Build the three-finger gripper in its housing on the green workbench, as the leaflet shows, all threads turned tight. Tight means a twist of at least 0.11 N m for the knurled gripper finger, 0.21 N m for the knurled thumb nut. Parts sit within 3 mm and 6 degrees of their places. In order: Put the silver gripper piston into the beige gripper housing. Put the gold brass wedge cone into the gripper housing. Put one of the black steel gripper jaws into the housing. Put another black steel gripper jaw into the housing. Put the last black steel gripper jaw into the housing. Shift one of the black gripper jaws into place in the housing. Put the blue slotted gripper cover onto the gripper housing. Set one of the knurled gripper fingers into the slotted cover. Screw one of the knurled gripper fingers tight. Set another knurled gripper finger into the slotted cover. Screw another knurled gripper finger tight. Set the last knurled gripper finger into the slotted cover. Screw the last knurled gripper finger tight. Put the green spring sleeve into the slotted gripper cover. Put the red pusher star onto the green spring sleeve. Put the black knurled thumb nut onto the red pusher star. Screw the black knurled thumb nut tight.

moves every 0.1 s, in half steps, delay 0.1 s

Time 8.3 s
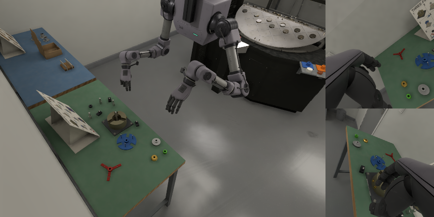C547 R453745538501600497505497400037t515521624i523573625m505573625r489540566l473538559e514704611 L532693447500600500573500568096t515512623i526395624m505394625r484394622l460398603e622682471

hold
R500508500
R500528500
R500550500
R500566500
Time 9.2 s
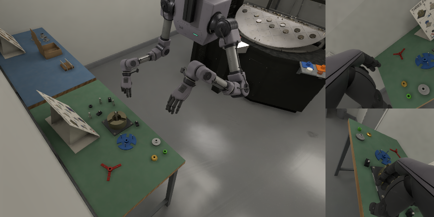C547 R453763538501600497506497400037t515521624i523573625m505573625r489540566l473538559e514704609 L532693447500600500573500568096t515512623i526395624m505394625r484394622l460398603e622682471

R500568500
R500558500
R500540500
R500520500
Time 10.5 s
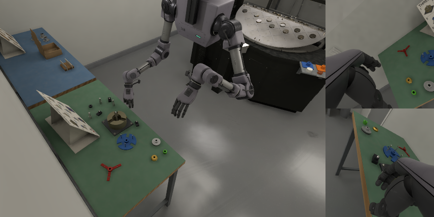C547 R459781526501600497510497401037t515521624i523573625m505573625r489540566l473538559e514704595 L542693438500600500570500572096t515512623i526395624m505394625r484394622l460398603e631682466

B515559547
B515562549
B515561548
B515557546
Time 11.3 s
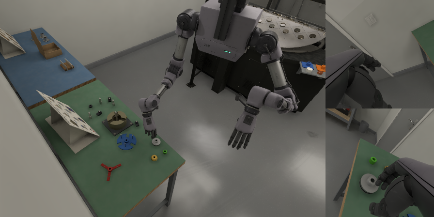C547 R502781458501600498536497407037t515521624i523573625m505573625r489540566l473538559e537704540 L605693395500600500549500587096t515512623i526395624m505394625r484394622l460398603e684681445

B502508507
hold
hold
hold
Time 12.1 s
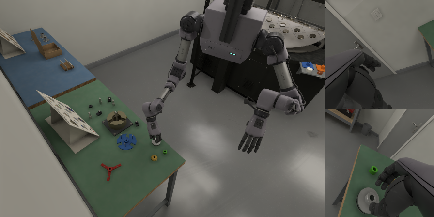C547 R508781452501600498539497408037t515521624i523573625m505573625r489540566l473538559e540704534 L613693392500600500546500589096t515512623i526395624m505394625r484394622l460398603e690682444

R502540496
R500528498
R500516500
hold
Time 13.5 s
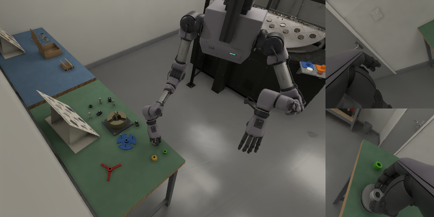C547 R508788451501600498539498408025t515525625i522564625m505564625r489540566l473538559e539704530 L613693392500600500546500589096t515512623i526395624m505394625r484394622l460398603e690682444

Rt500501500i500499500m500495500
Rt500504499i500498499m500499499
Rt501510497i500495498m500497498r500500498l500500499
Rt501516496i499493498m500495497r500500497l500500497
R502496500t501516496r500500497
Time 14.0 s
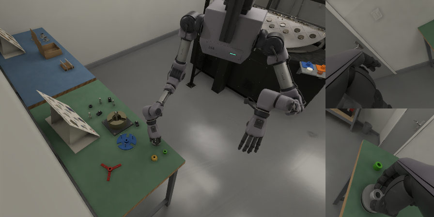C547 R508788451501600498539498408021t515526624i522562625m505561625r489540566l473538559e539704530 L613693392500600500546500589096t515512623i526395624m505394625r484394622l460398603e690682444

R500476502i499492498m500493498r500500497l500500498
R492454503500502500500m500493497r500500497l500500498
R470444515500506500500r500500497l500500498
R449442526500510500500r500500497l500500498
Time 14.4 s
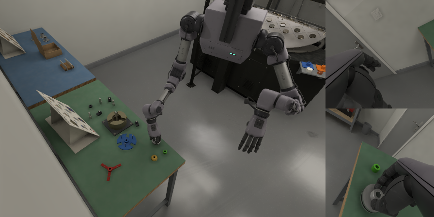C547 R508783452501600498538498408019t515528624i522562626m505561625r489540562l473538556e540704533 L613693392500600500546500589096t515512623i526395624m505394625r484394622l460398603e690682444

R431450539500514500500
R419458543500516500500t502515496r500501497l500501498
R414462545500516500500
R410460546500518500500
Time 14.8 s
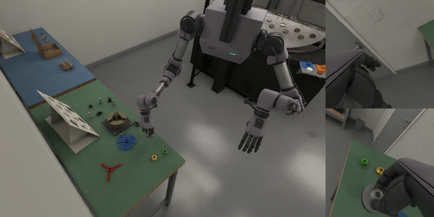C547 R494772459501600498529498404019t515527624i522562626m505561625r488541558l473538553e531702544 L613693392500600500546500589096t515512623i526395624m505394625r484394622l460398603e690682444

R412462546500518498500r500501499l500501499
R414462545500518500500
R414462545500516500500
R414462545500516500500r500501499l500501499
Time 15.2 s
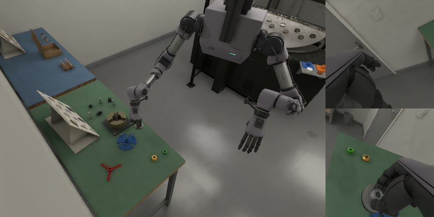C547 R475764469501600498516498401019t515527624i522562626m505561625r488542557l472539552e516696555 L613693392500600500546500589096t515512623i526395624m505394625r484394622l460398603e690682444

R412462546500518500500
R414464547500518500500
R412462546500518500500
R412462546500518500500
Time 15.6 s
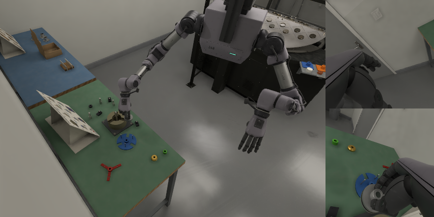C547 R456756479501600498503498400019t515527624i522562626m505561625r488543556l472540551e502685564 L613693392500600500546500589096t515512623i526395624m505394625r484394622l460398603e690682444

R414468545500518502500
R419480543500516502500
R445506528500510500500
R472530515500506500500
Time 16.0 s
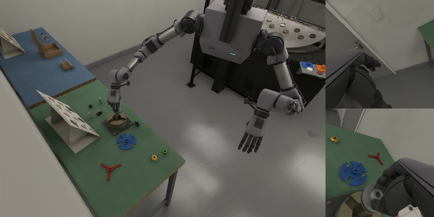C547 R438749489500600497490497401019t515527624i522562626m505561625r488543556l472540551e492674569 L613693392500600500546500589096t515512623i526395624m505394625r484394622l460398603e690682444

R493528505
hold
hold
hold
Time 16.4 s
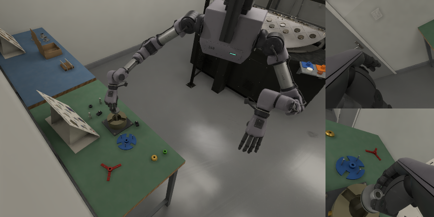C547 R434754491500600497488497401019t515527624i522562626m505561625r488543556l472540551e492676566 L613693392500600500546500589096t515512623i526395624m505394625r484394622l460398603e690682444

R500508500500500498500
R498516500
R498522498500500498500
R500526500
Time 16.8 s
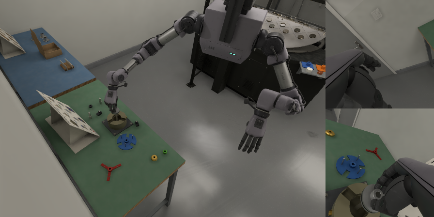C547 R434755491501600497488498401019t515527624i522562626m505561625r488543556l472540551e492677564 L613693392500600500546500589096t515512623i526395624m505394625r484394622l460398603e690682444

R500534500
R500544500
R500552498
R498554500
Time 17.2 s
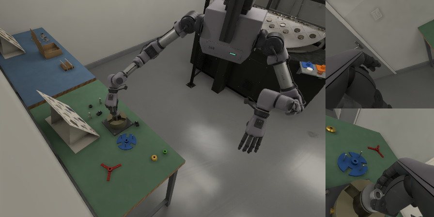C547 R434763491502600498488498401019t515527624i522562626m505561625r488543556l472540551e494681558 L613693392500600500546500589096t515512623i526395624m505394625r484394622l460398603e690682444

R498552500
R498550500
R498540500t501515496m500495498
R498526498
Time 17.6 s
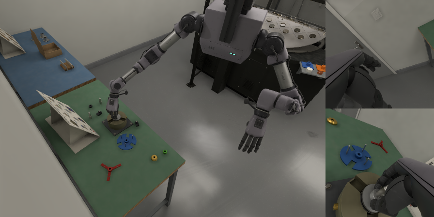C547 R434775491502600497488498401019t515527624i522562626m505561625r488543556l472540551e495684548 L613693392500600500546500589096t515512623i526395624m505394625r484394622l460398603e690682444

R498514498
hold
hold
Rt500512497i500495498m500498499
Rt500504499i500498499m500499500
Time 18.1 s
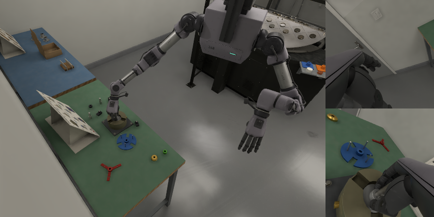C547 R434778491501600497488497401019t516526625i522561625m505559624r488543556l472540551e495685544 L613693392500600500546500589096t515512623i526395624m505394625r484394622l460398603e690682444

Rt500499500i500501500m500501500
hold
Ri500501500m500502500
Rt500500499i500501500m500503501
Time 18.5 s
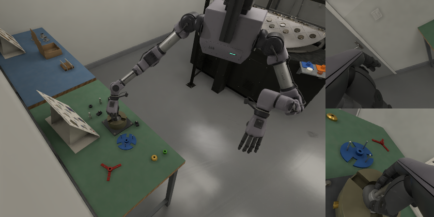C547 R434778491501600497488497401021t516524625i522562625m505559623r488543556l472540551e495685543 L613693392500600500546500589096t515512623i526395624m505394625r484394622l460398603e690682444

R504504502t500497500i500503500m500506501
Rt500498500i500503500m500507502
Rm500508502
Rt500501500m500508502
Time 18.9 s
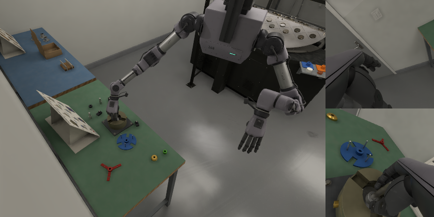C547 R434778491501600497488497401024t516523624i522565625m505560623r488543556l472540551e495685544 L613693392500600500546500589096t515512623i526395624m505394625r484394622l460398603e690682444

R502500498m500508502
R502480498
R502456498m500506502
R500436502i500501500r500499502l500499502
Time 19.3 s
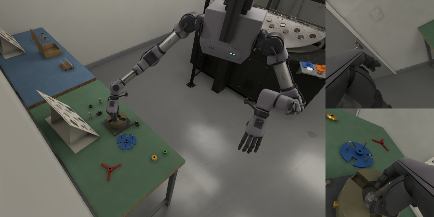C547 R434776491501600497487497401027t516524624i522565625m505567624r488543556l472540551e495685546 L613693392500600500546500589096t515512623i526395624m505394625r484394622l460398603e690682444

R500430502t500501500i500503500m500499500r500499505l500499504
R502436500t499502500r500499505l501498505
R502448498m500499500r500499505l500498505
R502472498r500499505l500499504
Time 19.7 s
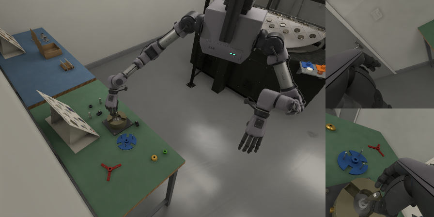C547 R434762491501600498487498401028t516525624i522568625m505568625r488542560l473539555e494681559 L613693392500600500546500589096t515512623i526395624m505394625r484394622l460398603e690682444

R500488500r500499504l500500503
Rr500499503
hold
hold
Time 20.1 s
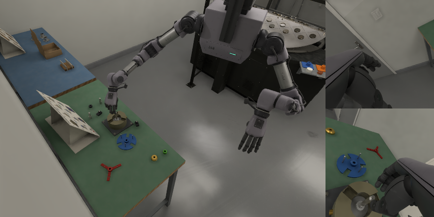C547 R434758491501600498487498401027t515526624i522568625m505568625r489540565l473538559e493679562 L613693392500600500546500589096t515512623i526395624m505394625r484394622l460398603e690682444

hold
R518508482500498500500t500496500i500503500m500504500
R539514462500494500500t500493500i501507500m500507500
R559522442500492500500t500490500i501510500m500510500
R568524435500492500500t500489500i501511500m500511500
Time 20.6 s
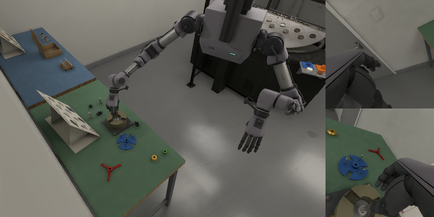C547 R438760487501600498490498401034t515522624i523572625m505571625r489540566l473538559e496682560 L613693392500600500546500589096t515512623i526395624m505394625r484394622l460398603e690682444

R572526430500490500500
R574528430500490500500
R575526428500490502500
R575526428502490500500
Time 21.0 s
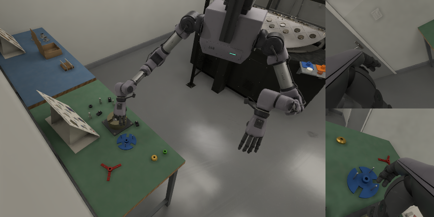C547 R453765473502600498496498400055t515512624i524582625m505582625r489540566l473538559e505691551 L613693392500600500546500589096t515512623i526395624m505394625r484394622l460398603e690682444

R575526428500488500500
R573526428500488500500
R572526430500490502500
R575526426500490502500
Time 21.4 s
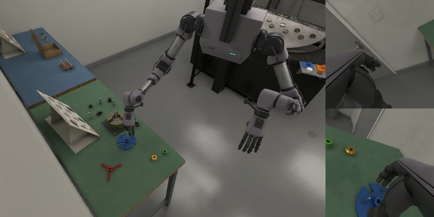C547 R469771457501600498505498400056t515511624i524582625m505582625r489540566l473538559e517698538 L613693392500600500546500589096t515512623i526395624m505394625r484394622l460398603e690682444

R575526428502490500500
R572526430502490500500
R574526430500490500500
R574526430500490500500
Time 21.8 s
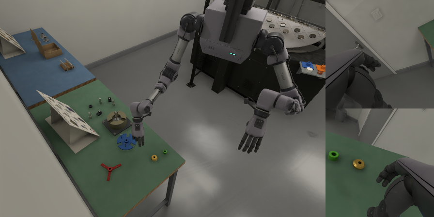C547 R485777441501600499512499401056t515511624i524582625m505582625r489540566l473538559e527700523 L613693392500600500546500589096t515512623i526395624m505394625r484394622l460398603e690682444

R575526428500490502500
R570524431500490502500
R556520446500492500500
R543514461500494500500
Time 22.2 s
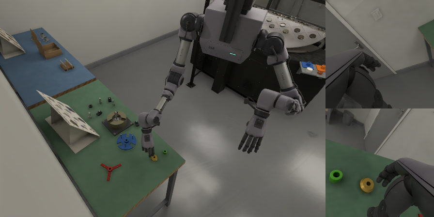C547 R500782426501600499520499402056t515511624i524582625m505582625r489540566l473538559e535698508 L613693392500600500546500589096t515512623i526395624m505394625r484394622l460398603e690682444

R523506478
hold
hold
hold
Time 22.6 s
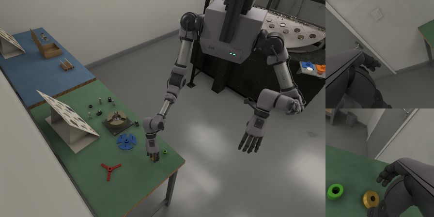C547 R506784421500600499522499403056t515511624i524582625m505582625r489540566l473538559e537696502 L613693392500600500546500589096t515512623i526395624m505394625r484394622l460398603e690682444

hold
hold
R498502502
hold
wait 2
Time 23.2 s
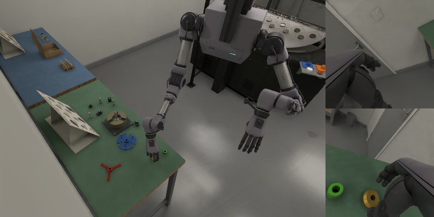C547 R506785421501600499522499403056t515511624i524582625m505582625r489540566l473538559e537696502 L613693392500600500546500589096t515512623i526395624m505394625r484394622l460398603e690682444

R500516500
R500534500
R498534498
R498526500
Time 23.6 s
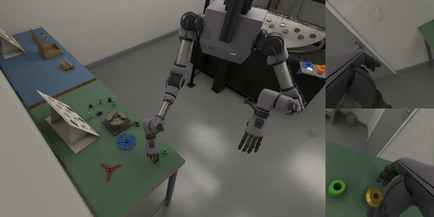C547 R506789421501600499522499403056t515511624i524582625m505582625r489540566l473538559e535694499 L613693392500600500546500589096t515512623i526395624m505394625r484394622l460398603e690682444

R500514502
R500506502
hold
hold
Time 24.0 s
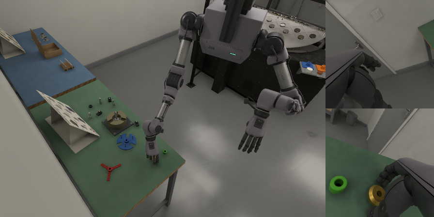C547 R506792421501600499522499403056t515511624i524582625m505582625r489540566l473538559e532691495 L613693392500600500546500589096t515512623i526395624m505394625r484394622l460398603e690682444

Rt500503500i500498500m500498500
Rt500506500i500495500m500495500
hold
Rt500505500i500495500m500495500
Rt500504500i500495500m500495500
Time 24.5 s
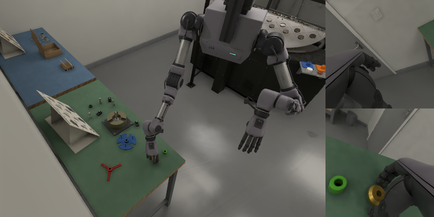C547 R506792421500600499522499403049t515515624i523578625m505578625r489540566l473538559e532691495 L613693392500600500546500589096t515512623i526395624m505394625r484394622l460398603e690682444

Rt500504500i500495500m500495500
Rt500504500i500495500m500495500
Rt500505500i500495500m500495500
Rt500501500i500499500m500499500
